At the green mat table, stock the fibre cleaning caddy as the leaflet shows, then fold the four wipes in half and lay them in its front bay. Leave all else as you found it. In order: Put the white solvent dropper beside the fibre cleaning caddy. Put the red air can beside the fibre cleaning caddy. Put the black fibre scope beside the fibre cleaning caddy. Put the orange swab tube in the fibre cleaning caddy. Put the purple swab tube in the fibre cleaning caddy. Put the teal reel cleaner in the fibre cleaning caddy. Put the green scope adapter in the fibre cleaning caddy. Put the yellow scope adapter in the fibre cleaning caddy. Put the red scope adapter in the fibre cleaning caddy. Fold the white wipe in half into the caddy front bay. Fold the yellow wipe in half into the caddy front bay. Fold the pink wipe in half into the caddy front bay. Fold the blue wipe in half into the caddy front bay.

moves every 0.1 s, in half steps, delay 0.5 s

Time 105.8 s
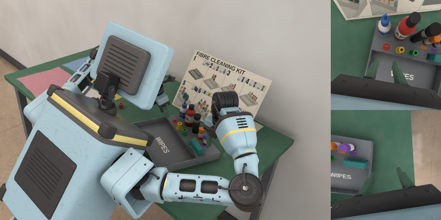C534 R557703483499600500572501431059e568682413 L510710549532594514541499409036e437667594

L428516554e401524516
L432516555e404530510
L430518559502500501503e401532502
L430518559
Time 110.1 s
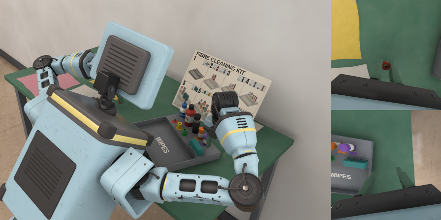C534 R557703483499600500572501430059e568681413 L459720591531594514540500408018e370688603

L562502464e572474501
L563500462
L563500462
L560502463
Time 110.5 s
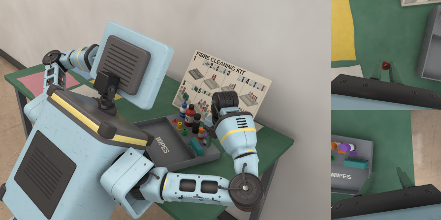C534 R557703483500600500572501430059e568681413 L470712583531594514540500409018e387681606

L560502463
L563500462
L563500462
L562500464e567484477
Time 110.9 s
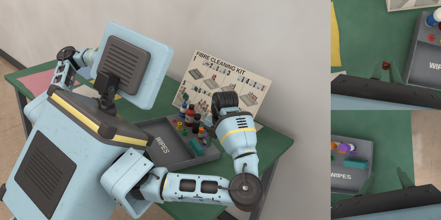C534 R557703483500600500572500430059e568681413 L482712576531594514540500409018e400677606

L561500466
L563500466
L566502470
L567504472
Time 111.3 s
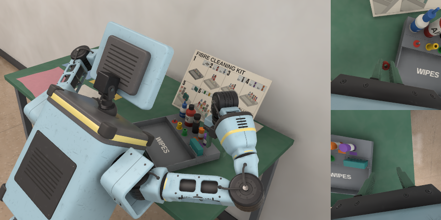C534 R557703483500600500572500430059e568681413 L497712566531594513540500408018e420674603

L560506478
L553508484
L534514491501502498500e524500484
L515520496
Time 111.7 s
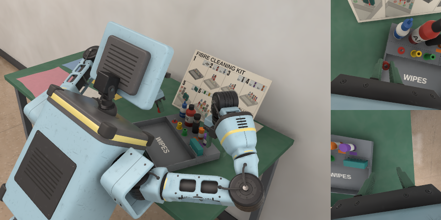C534 R557703483500600500572500430059e568681413 L511712559531594513540500408018e435672597

hold
hold
hold
hold
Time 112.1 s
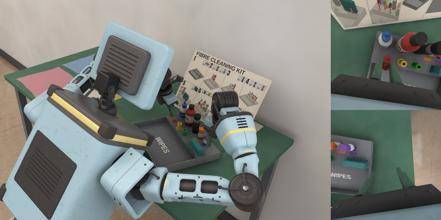C534 R557703483500600500572501430059e568681413 L522714554531594513540500408018e443672592

L500502500
hold
L501504503
L501506503
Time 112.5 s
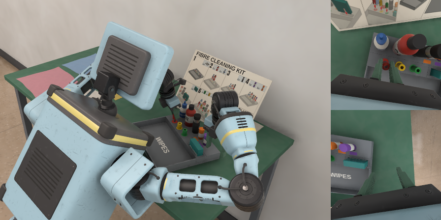C534 R557703483499600500572501430059e568682413 L524716554532594513539500408018e445673592

L501508503
L500508500
L500508500
L500508500
L500508500
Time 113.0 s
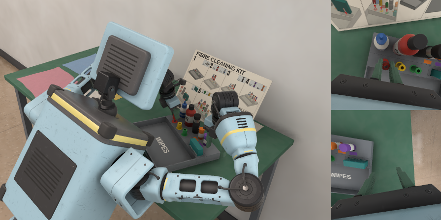C534 R557703483499600500572501430059e568682413 L524717554532594513539500408018e445673592

L500506500
L500506500
L500508500
L500508500
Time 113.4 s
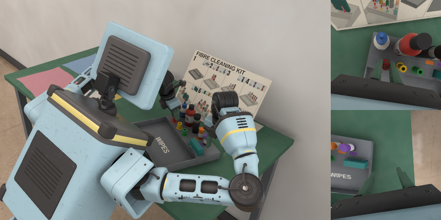C534 R557703483499600500572501430059e568682413 L525719554532594513540500408018e445674592

L500508500
L500508500
L500508500
L500500500
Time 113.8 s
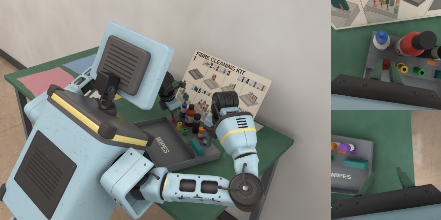C534 R557703483499600500572501430059e568682413 L525720554532594514540500408018e445675592

hold
hold
hold
hold
hold
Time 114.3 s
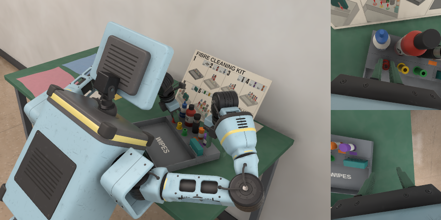C534 R557703483500600500572501430059e568682413 L524721554532594514540500408018e445676593

L500500500500500500511
hold
hold
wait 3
R495500507500506500500 L496486498
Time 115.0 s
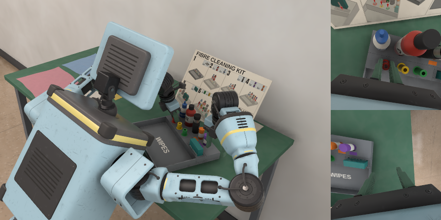C534 R557703483499600500572501430059e568682413 L524721554532594513540500408019e445676593

R490500513500514500500 L489470495
R481500522500522500500 L479452493501504503500
R476500529500530500500 L472442494501508503504
R477500533500532500500 L470454498500516504500
R476500535500532500500 L471472501501524507500
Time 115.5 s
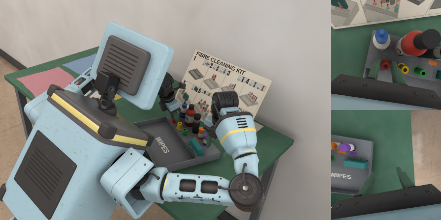C534 R557703483499600500571501429059e568681414 L524720554532594513540500408029e445675592

R476500535500532500500 L474486504502526510503
R475500533500532500500e500480530 L476492505502526510505
R475500533502532501500 L476494505500526509500e486498507
R475500533502532501500 L476496505500526509503e486498507
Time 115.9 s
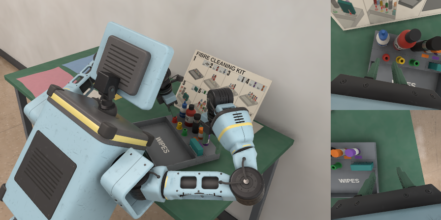C534 R552703489500600500555500416059e569679420 L519709553531594512533501406033e441670593

R475500533500532500500 L478496506502528510500
R475500533500532500500 L478498506502528510500
R475500533500534500500 L478496506501526507500
R477500533500532500500 L476496505501526507505
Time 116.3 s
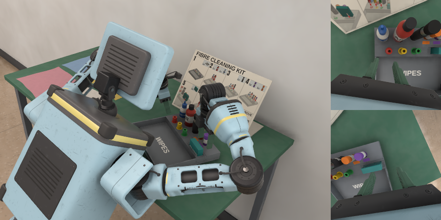C534 R548703496500600500535500406059e570676426 L514707554527596508516504401038e439670594

R477500533500532500500 L476494505502526510500
R475500533502532501500 L478494506502526510503
R475498533502532501500 L478496506500526509500
R475498533500532500500e488476532 L475496507500526509500
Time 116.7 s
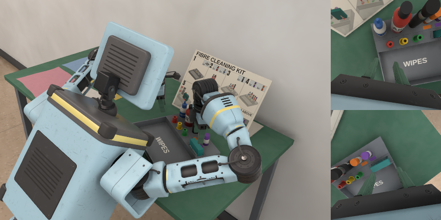C534 R542703503500600500511500401059e569672433 L509706555522598504495505400041e436671596

R475500533500532500500 L475496507503526508500
R477500533500532500500 L478496506501526507505
R477500533500534500500 L478496506500526509500e489498504
R475500533500532500500 L477496507502526510500
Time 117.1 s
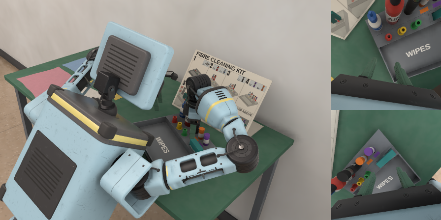C534 R536703511500600500483500401059e568668443 L503705556515599501472505404049e433672598

R475500533502532501500 L475496507502526510500
R475500533502532501500 L476496505500526509505e488492501
R477500532500530500500 L478496506501524507500e487488501
R480500526500526500500 L482494507501520507500
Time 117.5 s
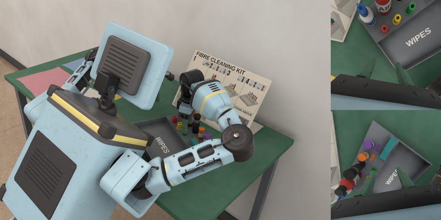C534 R531703517500600500462500407059e566665449 L499704557510599500456504411054e432673599

R485500520500520500500 L487496505502516505500
R490500513500512500500 L492498503501510503500e494492499
R495500507500506500500 L496500500501506503500
hold
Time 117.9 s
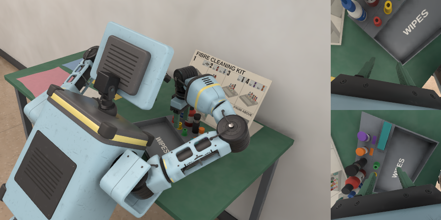C534 R526703524500600500440500420059e563661456 L494703559504600499438502421059e430672599

hold
L500500500
hold
B500501500
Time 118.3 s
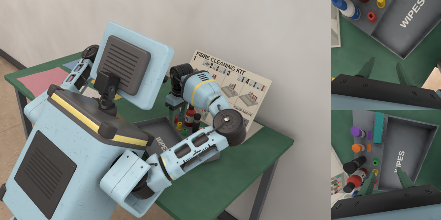C534 R523703528500600500430500428059e560659461 L491702560500600500430500428059e428670599

B499504500
B498507500
B497511500
B496513500
B496516499
B495518499
